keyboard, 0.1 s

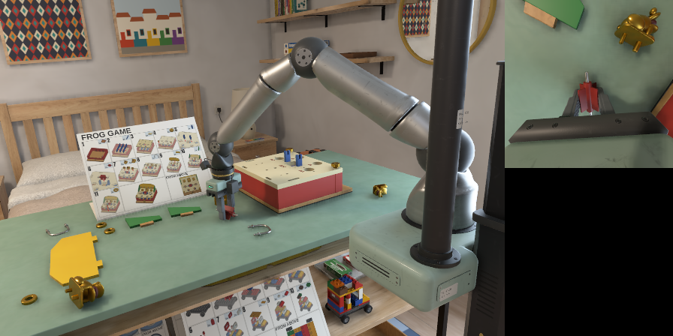R -112 487 1117, 0 100 0, 63 0 78, 31. Base. Camera 502, -2 29 96, 100 7 0

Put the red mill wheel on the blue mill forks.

> d4 r15 w4 e1 x12
